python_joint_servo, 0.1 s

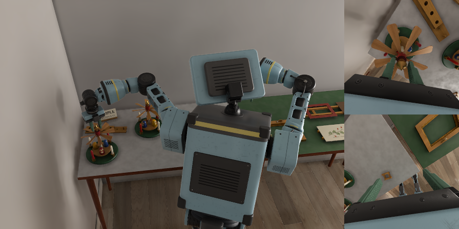R joints 137 12 -94 91 -67 91 -102, 449 0 316, 0 0 -100, 0 -100 0, 110. L joints 125 39 85 92 81 87 100, 103 736 206, -1 0 -100, 78 -62 -1, 34. Torso joints 439. Base. Camera -1053 -118 1462, 72 25 -65, 31 -95 -3
right.servo_j([2.388, 0.216, -1.637, 1.587, -1.165, 1.590, -1.781])
right.gripper.move(0.110)
left.servo_j([2.174, 0.688, 1.485, 1.607, 1.411, 1.512, 1.741])
left.gripper.move(0.034)
torso.move(0.439)
base.move(0.000, 0.000, 0.000)

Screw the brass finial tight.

left.servo_j([2.148, 0.689, 1.480, 1.612, 1.435, 1.537, 2.222])
